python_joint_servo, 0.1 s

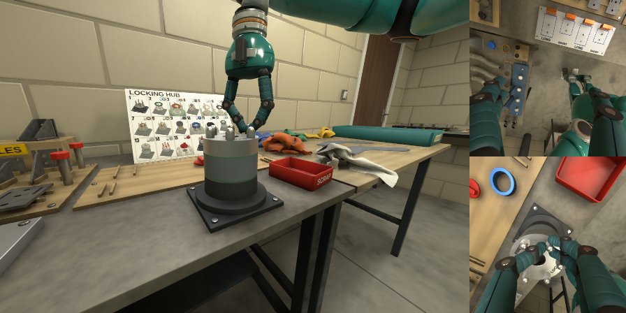R joints 90 89 -53 122 105 -96 -149, 401 -282 999, 0 0 -100, -89 -45 0, 1, tips 0 -10 145, 12 8 146, -12 9 147. L joints 27 135 19 85 -44 113 -72, 339 403 1263, 0 0 -100, 0 -100 0, 126, tips 0 75 145, 12 -74 147, -12 -74 147. Torso joints 434. Base. Head -40 15. Camera 175 -60 1019, 74 -62 -26, -64 -77 0
right.servo_j([1.566, 1.546, -0.921, 2.135, 1.826, -1.671, -2.602])
right.gripper.move(0.001)
right.move_thumb(0.000, -0.010, 0.145)
right.move_index(0.012, 0.008, 0.146)
right.move_middle(-0.012, 0.009, 0.147)
left.servo_j([0.475, 2.357, 0.328, 1.484, -0.769, 1.979, -1.258])
left.gripper.move(0.126)
left.move_thumb(0.000, 0.075, 0.145)
left.move_index(0.012, -0.074, 0.147)
left.move_middle(-0.012, -0.074, 0.147)
torso.move(0.434)
base.move(0.000, 0.000, 0.000)
head.move(-0.698, 0.262)

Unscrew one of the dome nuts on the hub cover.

right.servo_j([1.565, 1.550, -0.921, 2.137, 1.827, -1.669, -2.560])
right.gripper.move(0.004)
right.move_thumb(0.000, -0.012, 0.145)
right.move_index(0.012, 0.010, 0.146)
right.move_middle(-0.012, 0.011, 0.147)
